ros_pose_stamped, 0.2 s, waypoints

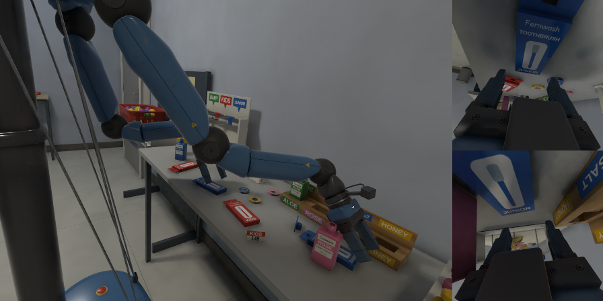R 489 -699 52, -1 -71 -71, 100 -1 0, 62. L 445 -162 55, 6 -57 -82, 100 10 0, 76. Base. Camera -126 -775 421, 68 68 -28, 72 -68 10
right_pose: {position: {x: 0.4895, y: -0.6993, z: 0.0523}, orientation: {x: 0.658, y: 0.649, z: -0.272, w: 0.268}}
right_gripper: {position: 0.0620}
left_pose: {position: {x: 0.4450, y: -0.1616, z: 0.0549}, orientation: {x: 0.641, y: 0.706, z: -0.203, w: 0.224}}
left_gripper: {position: 0.0765}
base: {forward: 0.0000, left: 0.0000, turn_left: 0.000}

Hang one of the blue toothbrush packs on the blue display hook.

left_pose: {position: {x: 0.4449, y: -0.1627, z: 0.0506}, orientation: {x: 0.641, y: 0.706, z: -0.202, w: 0.224}}
base: {forward: 0.0000, left: -0.0001, turn_left: 0.000}
